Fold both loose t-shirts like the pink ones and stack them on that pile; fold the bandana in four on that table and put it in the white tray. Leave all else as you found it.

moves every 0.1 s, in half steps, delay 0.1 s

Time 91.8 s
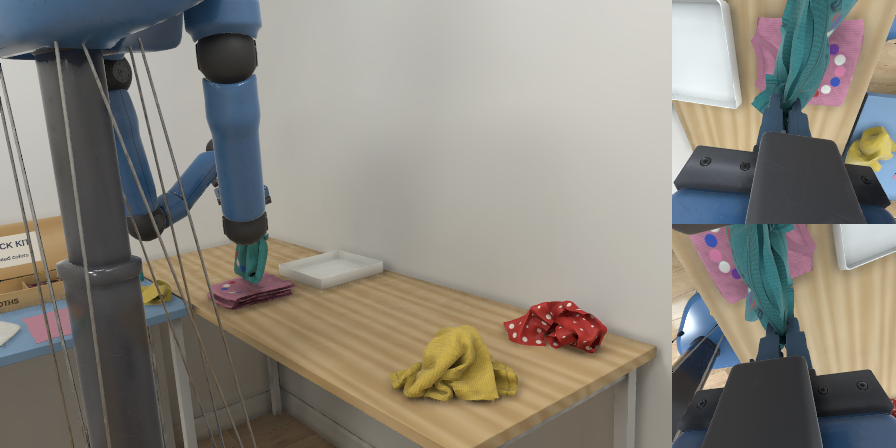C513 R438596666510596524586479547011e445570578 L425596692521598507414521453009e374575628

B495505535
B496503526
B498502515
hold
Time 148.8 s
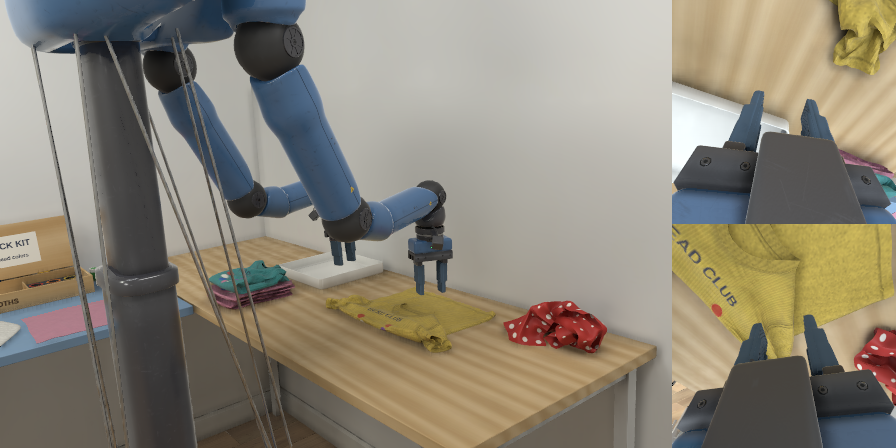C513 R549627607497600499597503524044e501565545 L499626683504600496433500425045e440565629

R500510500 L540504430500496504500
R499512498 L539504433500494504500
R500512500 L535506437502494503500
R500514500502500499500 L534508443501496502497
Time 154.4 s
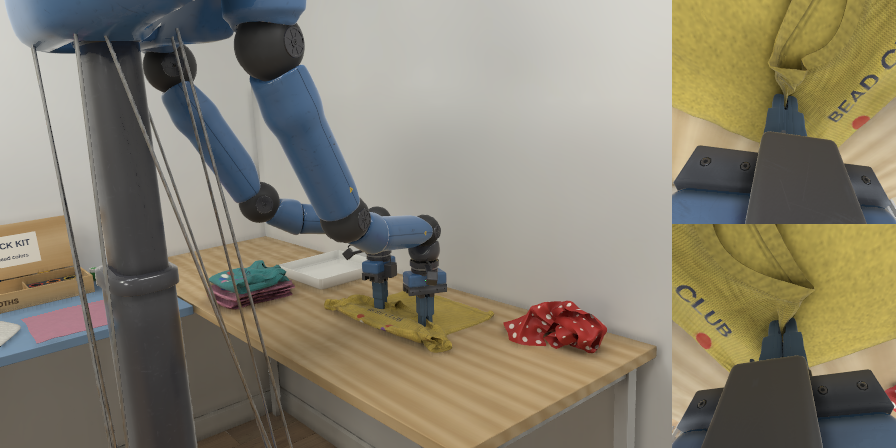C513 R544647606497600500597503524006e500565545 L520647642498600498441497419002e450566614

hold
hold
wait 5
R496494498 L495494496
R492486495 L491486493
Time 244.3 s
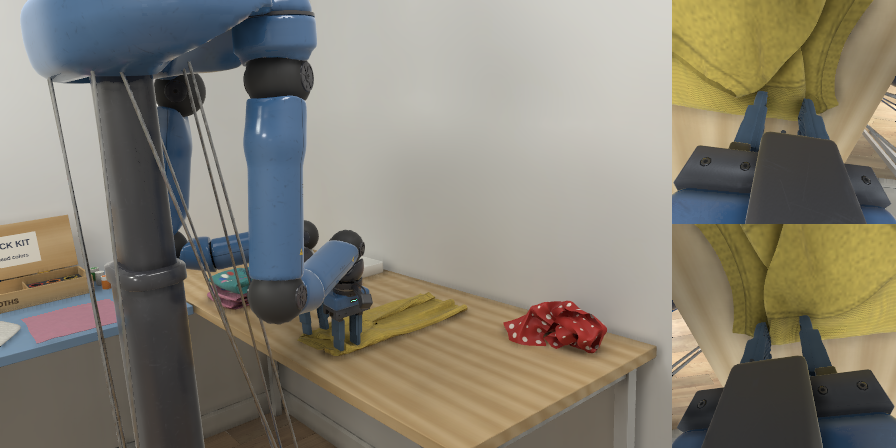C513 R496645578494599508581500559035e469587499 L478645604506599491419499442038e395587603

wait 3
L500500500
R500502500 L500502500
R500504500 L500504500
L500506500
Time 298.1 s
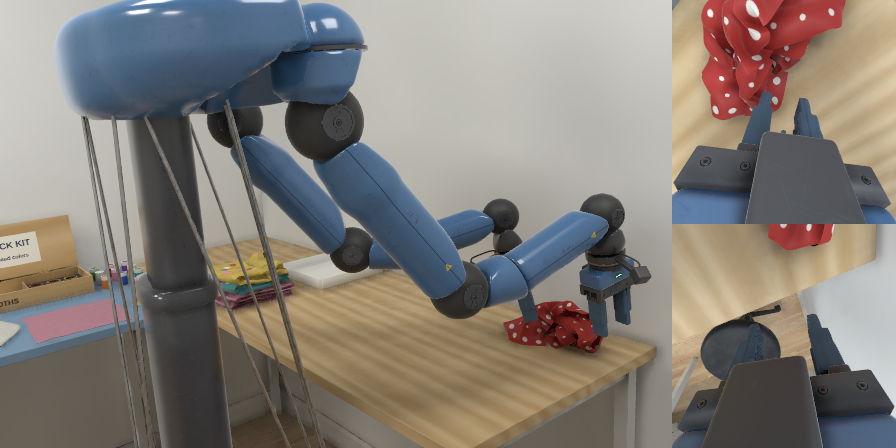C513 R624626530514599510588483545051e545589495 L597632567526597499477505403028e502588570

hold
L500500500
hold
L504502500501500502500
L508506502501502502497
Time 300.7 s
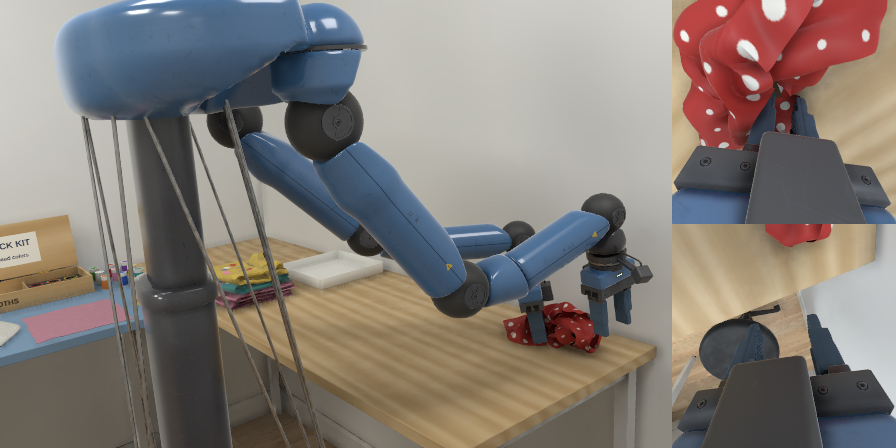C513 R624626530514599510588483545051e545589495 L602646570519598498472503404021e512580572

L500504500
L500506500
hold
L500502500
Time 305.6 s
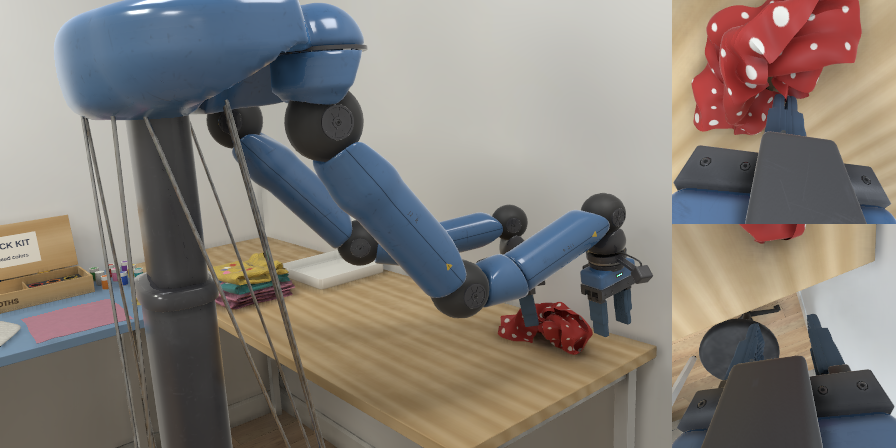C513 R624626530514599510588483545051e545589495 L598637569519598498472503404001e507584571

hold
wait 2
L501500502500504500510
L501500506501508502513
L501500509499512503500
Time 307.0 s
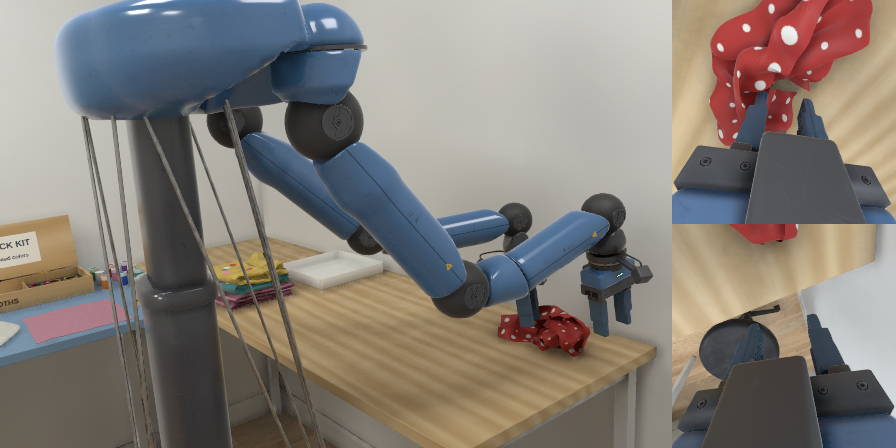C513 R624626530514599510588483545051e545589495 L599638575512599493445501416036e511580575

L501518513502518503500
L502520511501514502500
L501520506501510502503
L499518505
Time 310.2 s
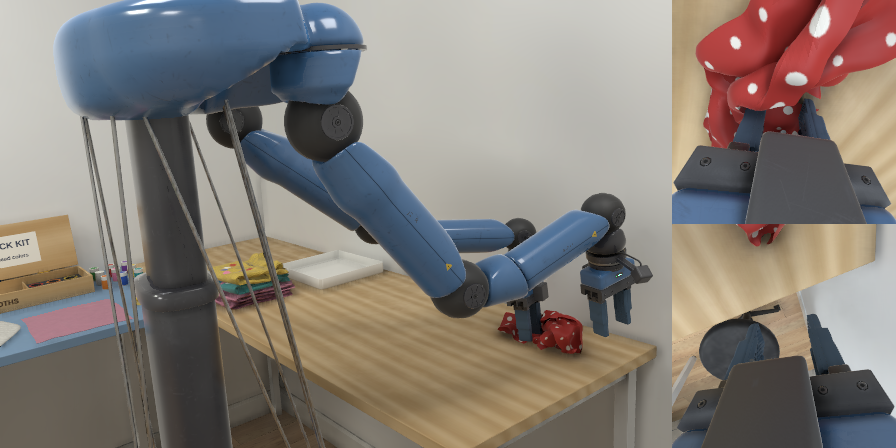C513 R624626530514599510588483545051e545589495 L600648578508599494434501425039e516575576

L500506504498500501492
hold
L501506502498500501497
hold
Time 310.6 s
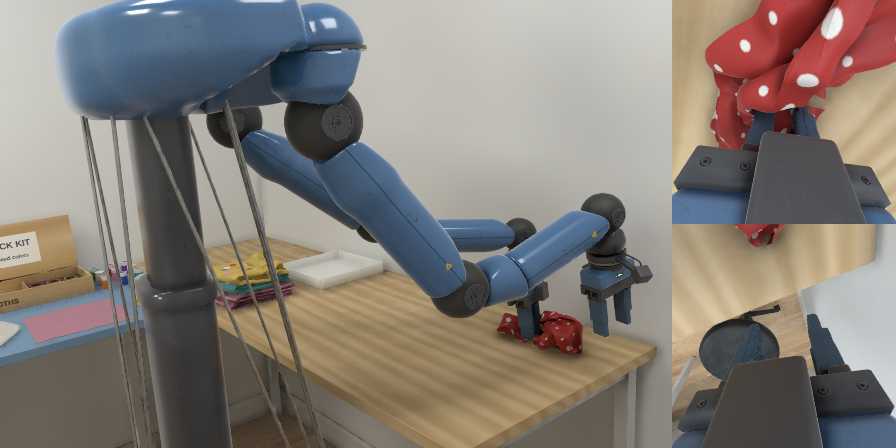C513 R624626530514599510588483545051e545589495 L600648578509599494434501425023e517574577

L499506503500500500497
L502508503
L501508502498500501496
L499506503
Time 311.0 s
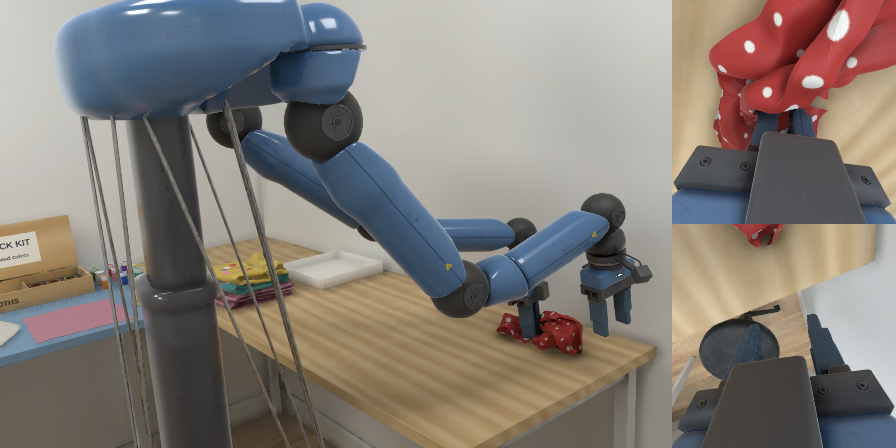C513 R624626530514599510588483545051e545589495 L601648579509599494434501425017e517573577

L499508503498500501495
L500508504499500503496
L499508503499500503497
L501508502500500500500
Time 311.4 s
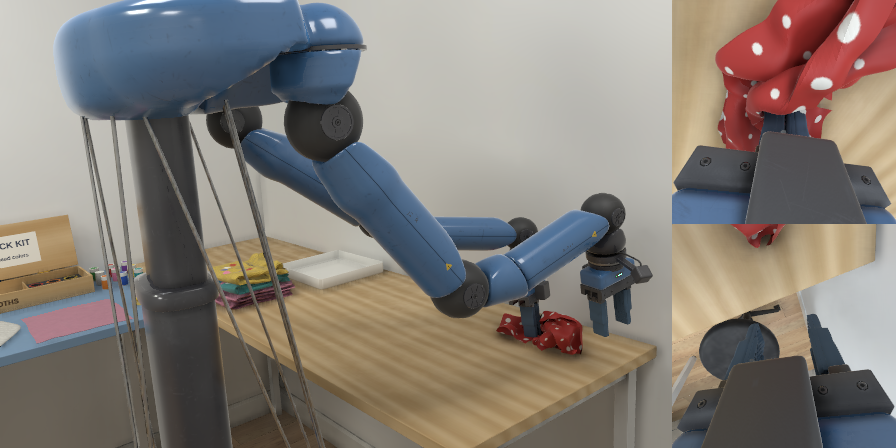C513 R624626530514599510588483545051e545589495 L601648580508599494434501425006e519572577

L500506504
L499506503
L499508503
hold
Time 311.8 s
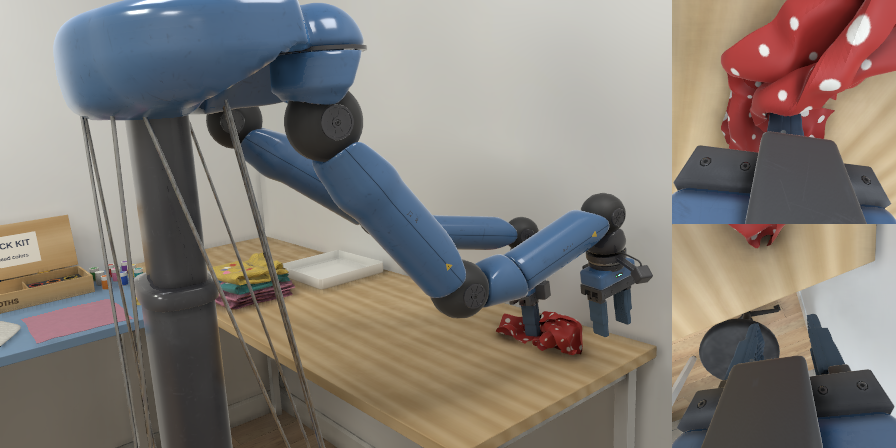C513 R624626530514599510588483545051e545589495 L602648580508599494434501425000e519571578

hold
L498506501
hold
hold
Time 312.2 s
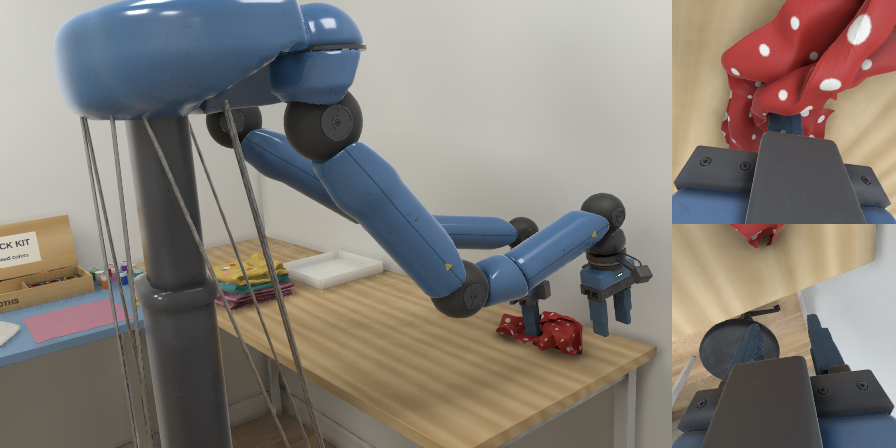C513 R624626530514599510588483545051e545589495 L602647580508599494434501425000e519571578

hold
L500496500
L498492501
L497486499498502501500
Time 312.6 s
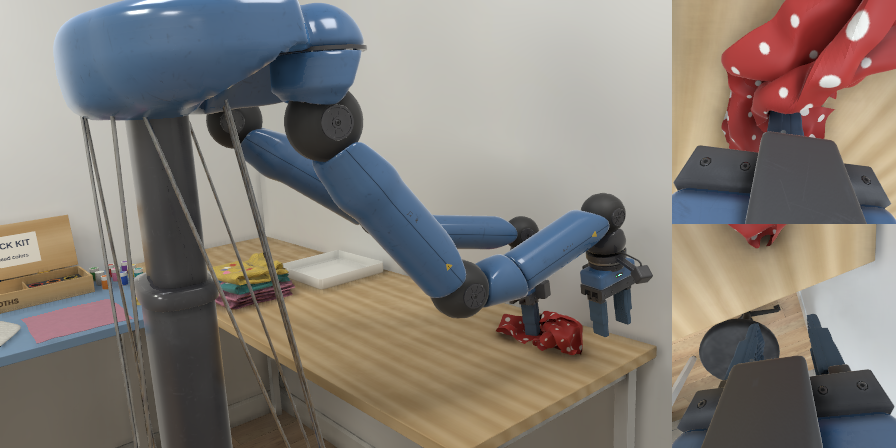C513 R624626530514599510588483545051e545589495 L602647580508599494434501425000e519571578

L495476496
L494472494
L490474494
L488474495
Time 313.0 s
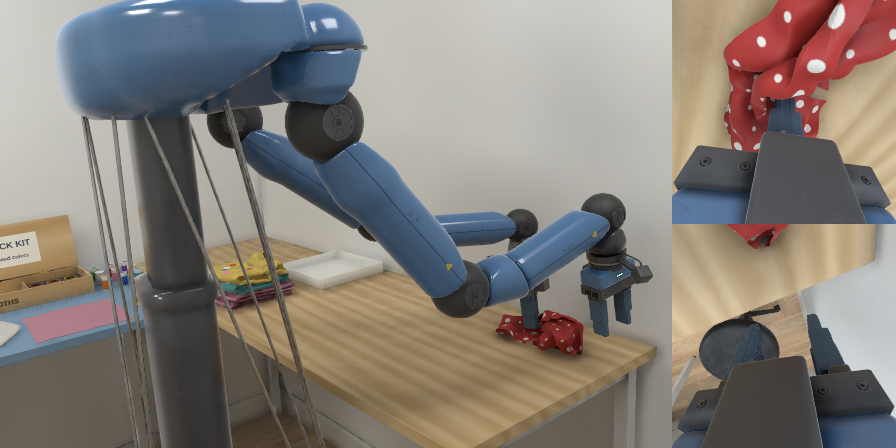C513 R624626530514599510588483545051e545589495 L600642579508599493434500425000e517574577

L488474495
L488480495
R500500500 L488482495
L489486497
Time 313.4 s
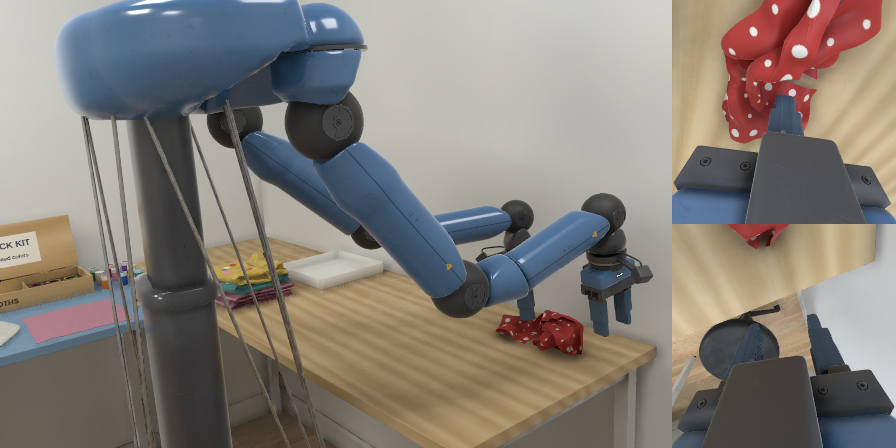C513 R624626530514599510588483545051e545589495 L598637578508599493434500425000e514577577

L494490497
L496496498
hold
hold
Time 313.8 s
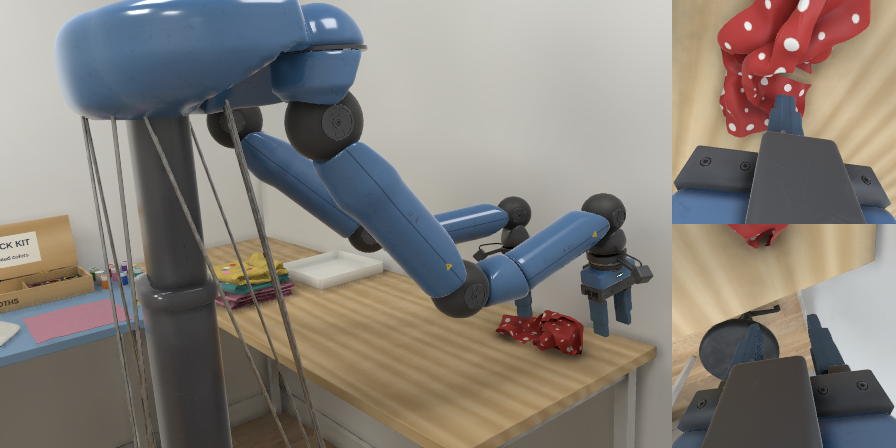C513 R624626530514599510588483545051e545589495 L596635578508599493434500425000e512579576

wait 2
L498498501500492500507
L497498502500484500510
L494500501500476500500
L494500501500470500517
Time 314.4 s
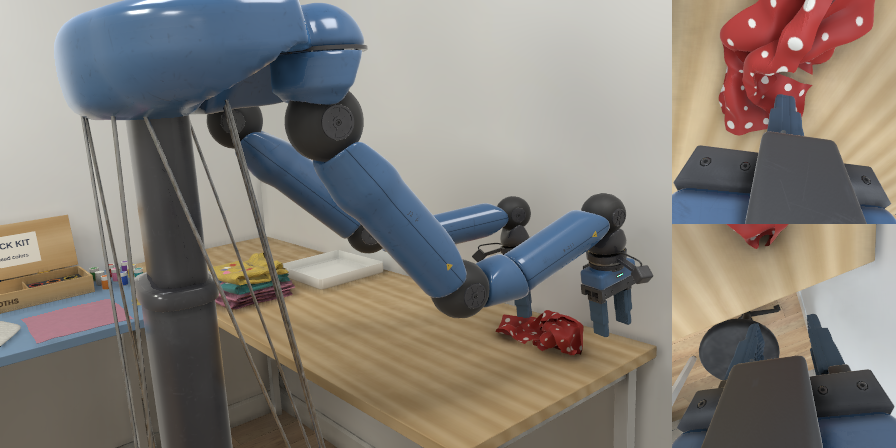C513 R624626530514599510588483545051e545589495 L596635578508599493438500421000e512580576

L494498501500468500500
L492498502500468500515
L492500502500466500500
L494500501500466500507
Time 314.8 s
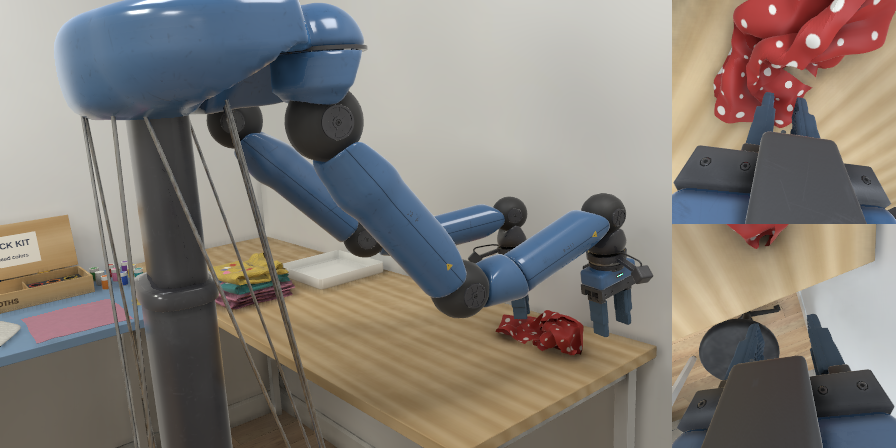C513 R624626530514599510588483545051e545589495 L595635578509599495459500409024e510582576

L494498501500468500500
L494500501500468500507
L494500501500468500500
L495500503500468500505
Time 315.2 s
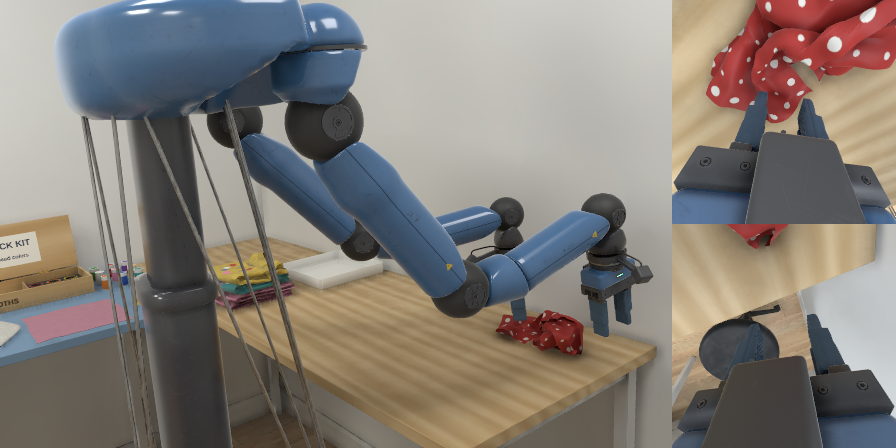C513 R624626530514599510588483545051e545589495 L593635579510599498483500401038e508583575

L495500503500466500500
L495500503500466500504
L497502502500468500500
L497504502500468500504
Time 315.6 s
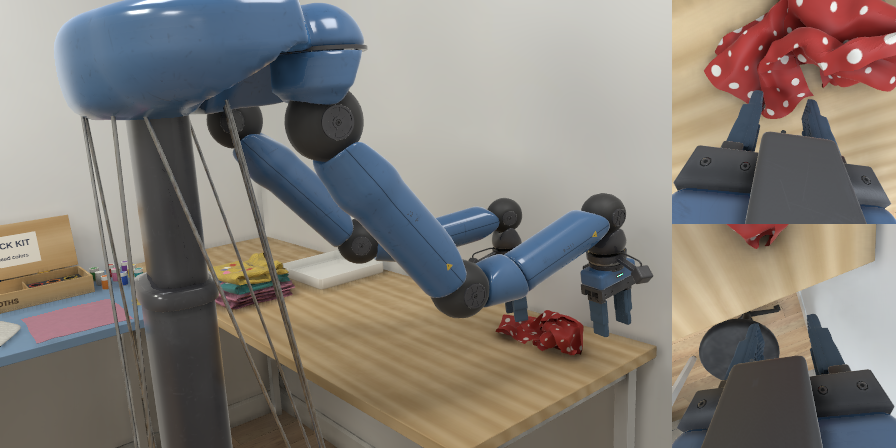C513 R624626530514599510588483545051e545589495 L592635580511599501509500400047e507584575

L495506503501468502500
L495508503501466502504
L495508503500466500500
L497510502500468500503
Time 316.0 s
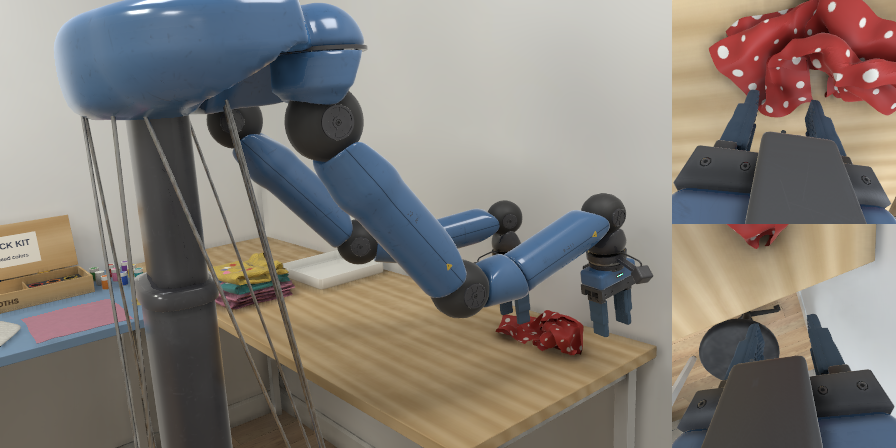C513 R624626530514599510588483545051e545589495 L591637580509600504534500406055e506585574

L497512502500472500500
L498514501502476499500
L498516501502486499500
L499520498
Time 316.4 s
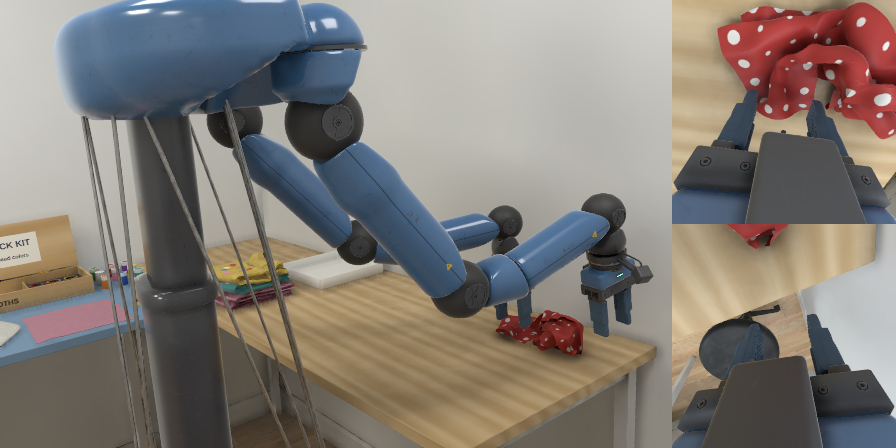C513 R624626530514599510588483545051e545589495 L591640581509599506554500416058e506585574

L500522500
L500520500
L500514500
L500510500
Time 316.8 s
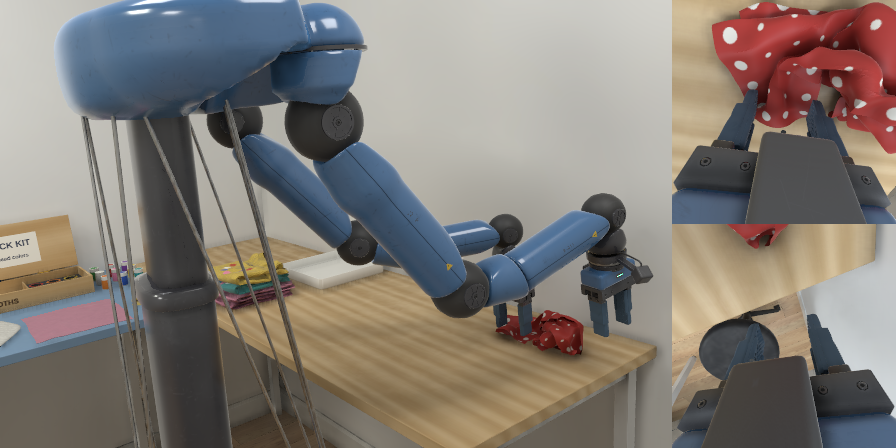C513 R624626530514599510588483545051e545589495 L591644581508599506556501417058e506585574

L498506501
hold
hold
hold
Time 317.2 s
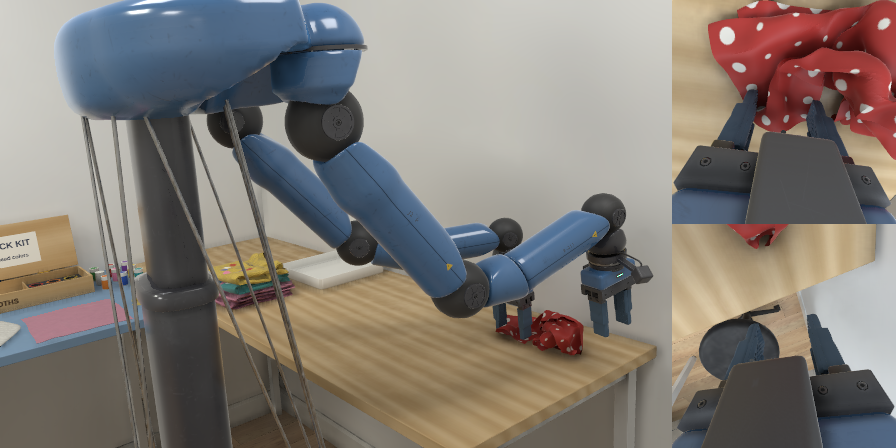C513 R624626530514599510588483545051e545589495 L591646581509599506555501417058e506585574

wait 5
L500502500
hold
hold
L500500500
L500502500
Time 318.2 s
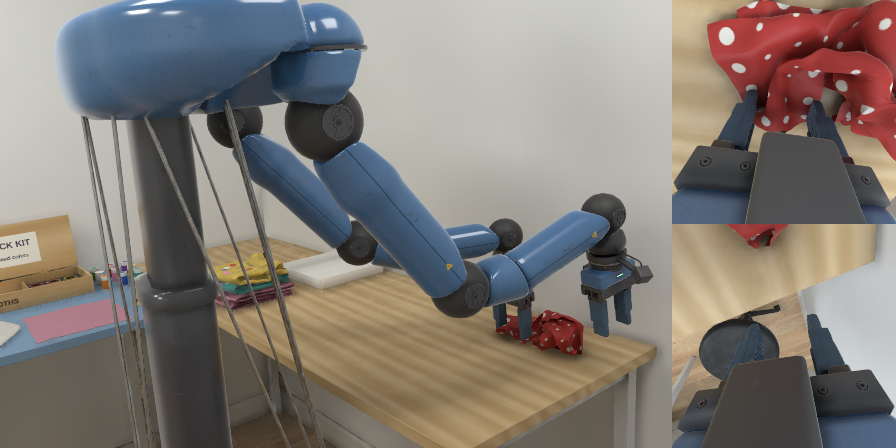C513 R624626530514599510588483545051e545589495 L591646581509599506555501417058e506585574

hold
L498502501
hold
hold
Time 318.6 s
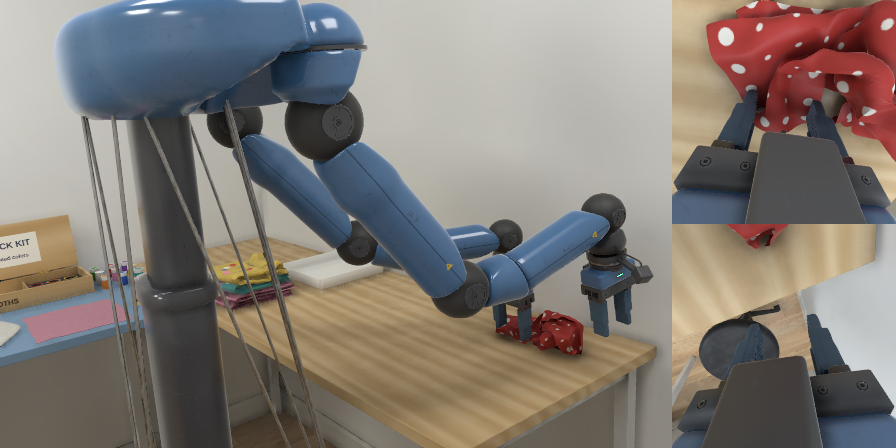C513 R624626530514599510588483545051e545589495 L591647581509599506555501417058e506585574

L500500500
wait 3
L500500500500500500493
hold
L500500500
L500502500500500500497
L500502500500500500490
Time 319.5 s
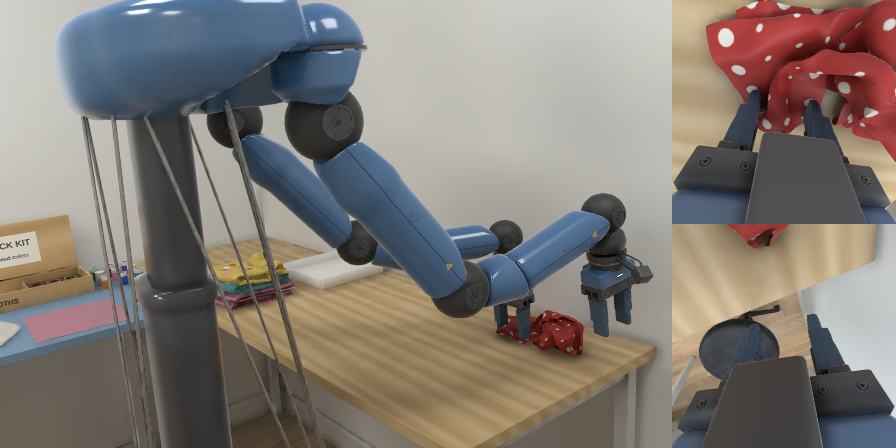C513 R624626530514599510588483545051e545589495 L591647581509599506555501417051e506585574

L500502500
L500502500500500500510
hold
hold
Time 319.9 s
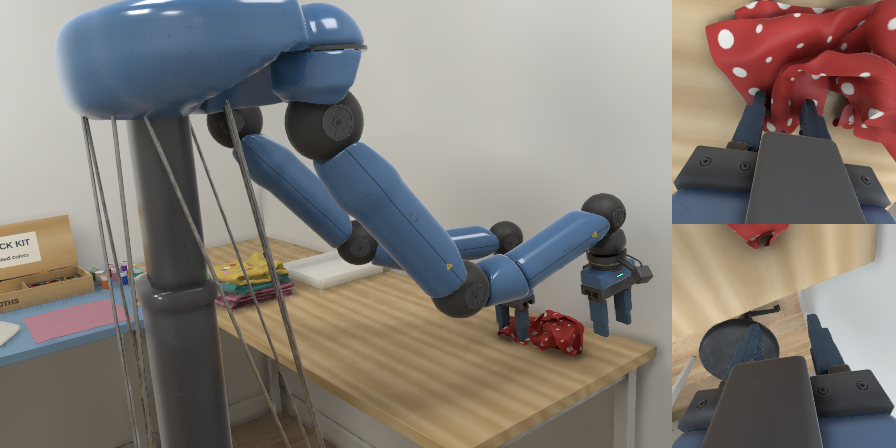C513 R624626530514599510588483545051e545589495 L591648581508599506555501417041e506585574

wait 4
L500502500
hold
hold
L500504500
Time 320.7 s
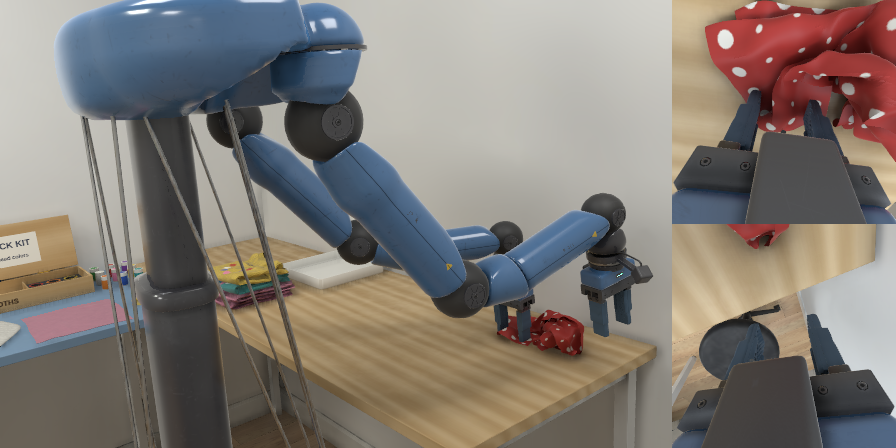C513 R624626530514599510588483545051e545589495 L591648581509599506555500417051e506585574

hold
hold
L500502500500500500500
hold
L498504501
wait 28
L500504500500500500490
L500504500500500500490
L498504501500500500490
hold
hold
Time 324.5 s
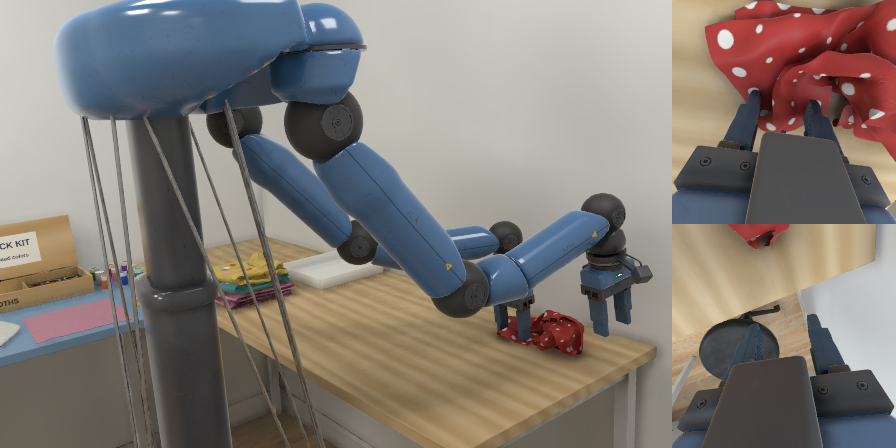C513 R624626530514599510588483545051e545589495 L591648581509599506555500417047e506585574

hold
L499504498500500500495
hold
hold
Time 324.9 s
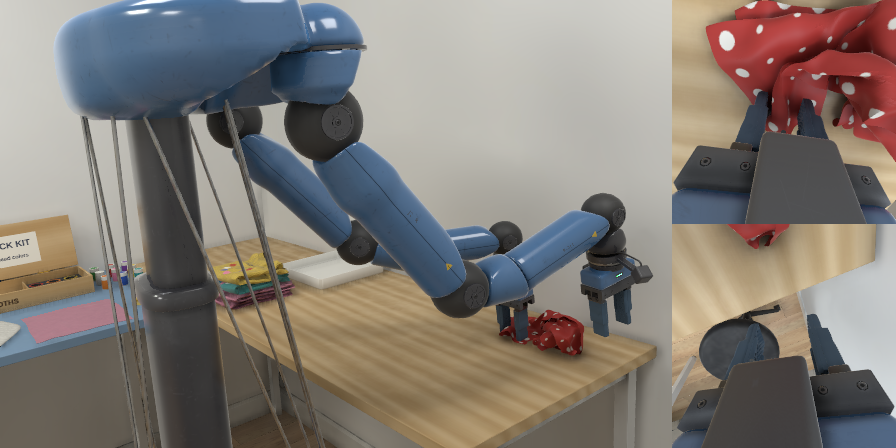C513 R624626530514599510588483545051e545589495 L591648581509599506555500417036e506585574

hold
L500504500500500500493
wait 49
L498504501500500500490
L498504501500500500490
L498504501500500500490
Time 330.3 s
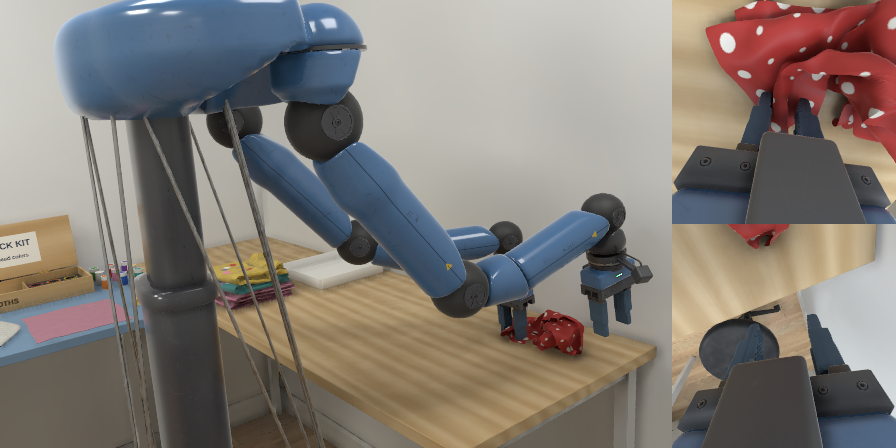C513 R624626530514599510588483545051e545589495 L591648581509599506555500417029e506585574

hold
L500504500500500500495
hold
L500504500500500500497
